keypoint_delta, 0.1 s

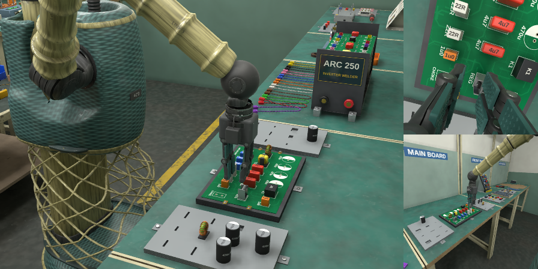R 84 564 981, 0 100 1, 92 0 -38, 25. Base. Camera 639, 0 43 90, 100 0 0

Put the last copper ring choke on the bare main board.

R471500444498500499498500499 B500500500
